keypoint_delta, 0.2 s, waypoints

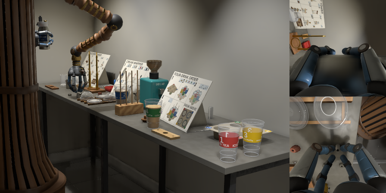R -487 545 3016, 1 100 -2, -97 2 23, 30, tips 0 -25 179, 25 0 179, 0 25 178, -25 0 179. L -703 180 3171, 84 -1 55, -39 -71 59, 39, tips 0 32 174, 25 2 173, -3 -26 173, -25 -2 172. Base. Camera 604, 0 19 98, 100 -1 0

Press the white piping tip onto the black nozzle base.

R502523496502500505493499507i500500500m500500500r500500499 L500498500505513492493492509t499475486i483482492m520518491r515520493 B500500500
